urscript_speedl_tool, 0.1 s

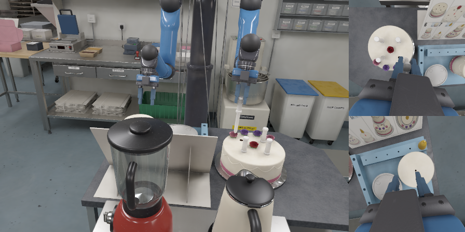R -114 485 1117, -5 93 -36, -99 0 15, 46. L 274 402 965, -11 94 -33, -96 -1 30, 22. Base. Camera 696, 1 44 90, 100 -3 0

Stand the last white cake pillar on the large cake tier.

speedl(in_tool([0.000, 0.000, 0.000, 0.00, 0.00, 0.00]), a=5) # right
rq_move(130) # right
speedl(in_tool([-0.057, -0.083, 0.054, 0.01, -0.01, 0.04]), a=5) # left
rq_move(229) # left
set_base([0.000, 0.000, 0.00])
